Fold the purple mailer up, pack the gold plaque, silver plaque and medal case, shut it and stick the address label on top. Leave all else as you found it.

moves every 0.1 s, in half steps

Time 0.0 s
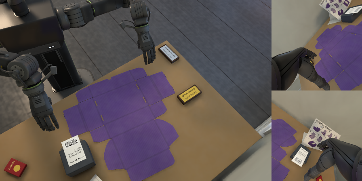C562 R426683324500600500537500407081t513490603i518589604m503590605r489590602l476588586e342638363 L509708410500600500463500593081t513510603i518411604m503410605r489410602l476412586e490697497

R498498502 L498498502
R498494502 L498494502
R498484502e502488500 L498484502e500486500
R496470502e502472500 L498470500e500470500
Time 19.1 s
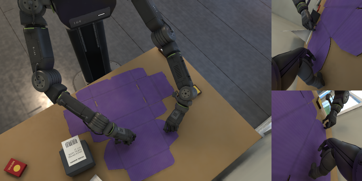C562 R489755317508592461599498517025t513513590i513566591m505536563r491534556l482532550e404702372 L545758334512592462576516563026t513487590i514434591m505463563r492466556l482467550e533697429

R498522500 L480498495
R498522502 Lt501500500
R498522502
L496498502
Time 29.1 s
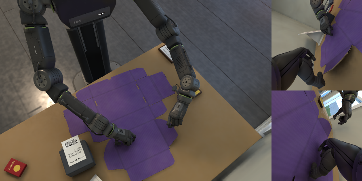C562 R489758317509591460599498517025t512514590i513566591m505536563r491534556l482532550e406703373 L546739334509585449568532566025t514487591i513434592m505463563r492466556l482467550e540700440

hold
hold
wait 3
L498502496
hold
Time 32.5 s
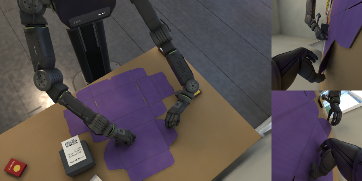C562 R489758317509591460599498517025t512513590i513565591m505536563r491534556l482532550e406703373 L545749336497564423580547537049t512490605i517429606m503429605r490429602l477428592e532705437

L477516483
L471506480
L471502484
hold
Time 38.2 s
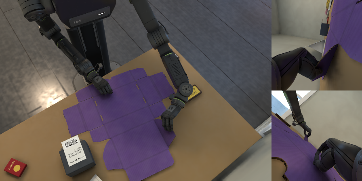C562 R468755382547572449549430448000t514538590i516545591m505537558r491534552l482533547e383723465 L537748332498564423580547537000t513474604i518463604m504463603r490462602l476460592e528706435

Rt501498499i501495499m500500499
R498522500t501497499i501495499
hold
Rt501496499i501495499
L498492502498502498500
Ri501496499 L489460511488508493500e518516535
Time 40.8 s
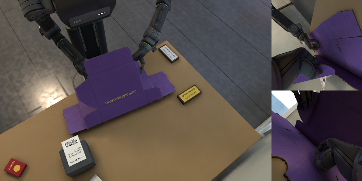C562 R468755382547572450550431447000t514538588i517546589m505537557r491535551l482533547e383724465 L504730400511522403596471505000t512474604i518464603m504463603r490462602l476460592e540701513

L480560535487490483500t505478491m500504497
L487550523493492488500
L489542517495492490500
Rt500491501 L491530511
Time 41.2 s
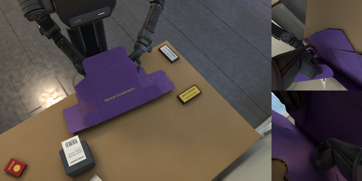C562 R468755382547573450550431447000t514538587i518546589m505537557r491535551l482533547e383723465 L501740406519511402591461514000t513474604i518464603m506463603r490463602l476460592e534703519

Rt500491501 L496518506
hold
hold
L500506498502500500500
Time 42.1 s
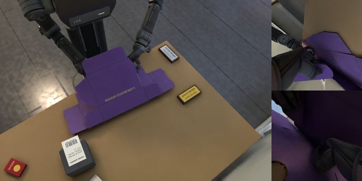C562 R468755382547573450550431447000t514537587i518546588m505537557r491535551l482533547e383723466 L500742407520510403591460515000t513474604i518464603m506463603r490463602l476460592e532703519

hold
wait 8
Lt505478491m499505497r500499500
hold
hold
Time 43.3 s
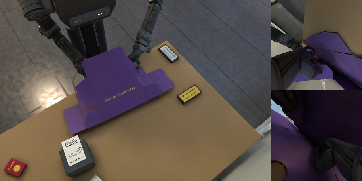C562 R468755382547573450550431447000t514537587i518546588m505537557r491535551l482533547e383723466 L500742407520510403591460515000t513474604i518464603m503463603r490462602l476460592e532703519

Lm501504498r500502499
hold
hold
hold
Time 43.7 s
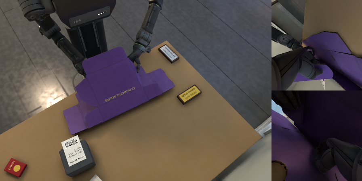C562 R468755382547573450550431447000t514537587i518546588m505537557r491535551l482533547e383723466 L500742407520510403591460515000t513474604i518464603m504463603r489463602l476460592e532703519

hold
L500498494502500502500
L509466479509506511500m500505497e519494487
L521430459517512519500
L530406440524516528500
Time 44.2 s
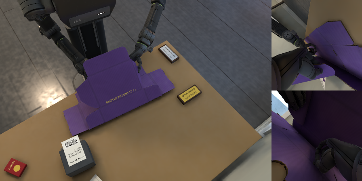C562 R468755382547573450550431447000t514537587i518546588m505537557r491535551l482533547e383723465 L502735404516516403594466509000t514474604i518464603m506463603r489463602l476460592e535703517

L537402426528516532500e571482420
L539410414530512534500e562494406
L542418406530510536500t502479492m499506496e547506395
L546432399528508536500e531518386
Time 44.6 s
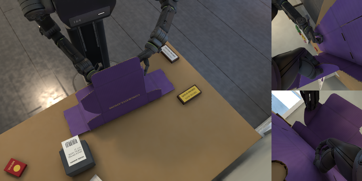C562 R468755382547573450550431447000t514537587i518546588m505537557r491535551l482533547e383723465 L509720390503535407599485498000t515474604i518464603m504464603r490463601l476460592e546701502

Ri500501503 L549442395524506536500
L542458400516504533500
L535472416512502529500
L521486445
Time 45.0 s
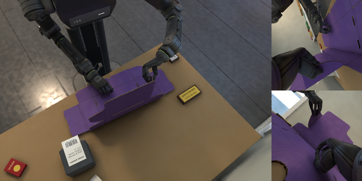C562 R468755382547573450550431447000t514537587i518546588m505537557r491535551l482533547e383723465 L516714375493545411600505495000t516474604i518464603m503464603r490464601l476460592e548705484

L510494471
Lt499478492m501505497
hold
hold
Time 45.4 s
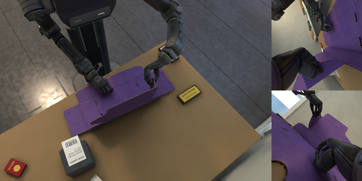C562 R468755382547573450550431447000t514537587i518546588m505537557r491535551l482533547e383723465 L517713373492545411600507495000t516474604i518464603m504464603r490464601l476460592e548705480

L498504494t499489496i499506497m500503498
L500504492500498502500t501500500i500501500m499500500
L501504490t500501500i500499500m499499500r500499500l500499500
Lt500501500i499498501m499498500r500498500l500498500
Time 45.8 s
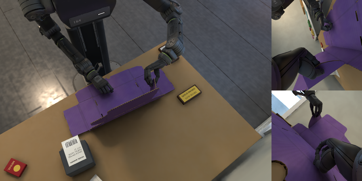C562 R468755382547573450550431447000t514537587i518546588m505537557r491535551l482533547e383723465 L517713372492545411600507495001t517477605i519463604m504464603r490464601l476460592e548706480

L500502492t499500499i499498501m500497500r500497500l500497500
L503502490502500502500t499501499i500497501m500496500r500496500l500497500
L503502490t498505500i500488501m500490501r500490501l499488500
L502502492t496511500i501481502m499481502r499481501l500482500
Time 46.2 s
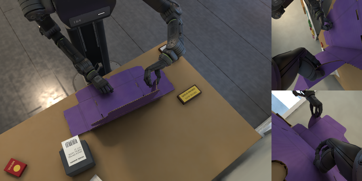C562 R468755382547573450550431447000t514537587i518546588m505537557r491535551l482533547e383723465 L518713371492546411600509496015t516483604i518456605m503456604r490456602l476451592e548706479

L502502498t495516499i500475501m500479502r500479501l501479500
L504500504t496519498i499479500m500479501r500480500l500485500
L503500510t497515498i499487499m500486500l501488500
L505500512t499508499r500492500
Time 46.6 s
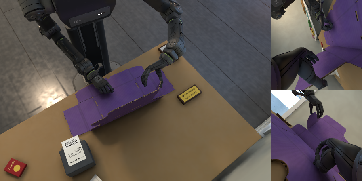C562 R468755382547573450550431447000t514537587i518546588m505537557r491535551l482533547e383723465 L518713372492546411600509495057t511502603i518433606m503433605r489434602l476432592e548706480

L505502512t501497501r500496500
L505504514t502493502i500499500
L508506533504496504500
L511506549507492508500t501495501
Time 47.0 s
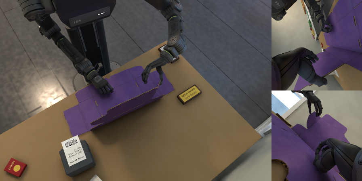C562 R468755382547573450550431447000t514537587i518546588m505537557r491535551l482533547e383723465 L520714377493546412599510497056t513499605i518430605m503430605r489430602l477428592e548705484

L515506545515484517500
L516504527521478523500
L517502511522474527500t500498500
L518502503524474530500t500497500
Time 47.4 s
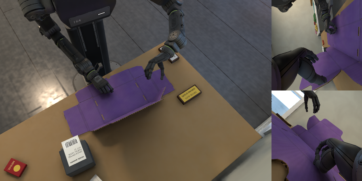C562 R468755382547573450550431447000t514537587i518546588m505537557r491535551l482533547e383723465 L523714382497555417597523511053t513496605i518430605m503430605r489430602l477428592e549702492

L518502501524474530500t500496500
L520502503524474528500t500496500
L520502503524472528500
L520500503524472528500e517470513
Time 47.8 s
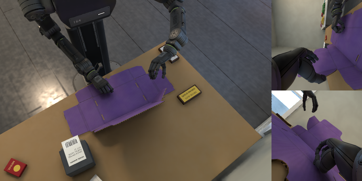C562 R468755382547573450550431447000t514537587i518546588m505537557r491535551l482533547e383723465 L527715384499566425588536531049t513492605i518430605m503430605r489430602l477428592e551699494

L520500501524472530500
L520500501524474530500
L520502501524474530500
L520502503526472528500
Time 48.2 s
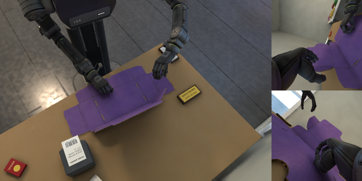C562 R468755382547573450550431447000t514537587i518546588m505537557r491535551l482533547e383723465 L530715385497576435574545550049t513492605i518430605m503430605r489430602l477428592e554694496

L520502503526472528500
L520502501524474526500
L514502499517482519500
L506502498
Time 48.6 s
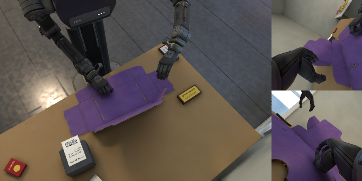C562 R468755382547573450550431447000t514537587i518546588m505537557r491535551l482533547e383723465 L533716386495583444561547564049t513492605i518430605m503430605r489430602l477428592e556689497

hold
hold
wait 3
L500502494
hold
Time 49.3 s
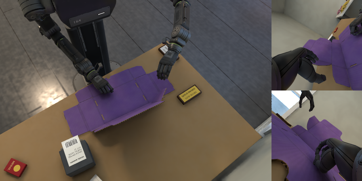C562 R468755382547573450550431447000t514537587i518546588m505537557r491535551l482533547e383723465 L533716386494583445559547565049t513492605i518430605m503430605r489430602l477428592e556689497

hold
hold
L511512491509500513500t500498500i500503500m500503500r500503500l500501500
L521524487518502527500t500496500i500505500m500505500r500505500l500503500
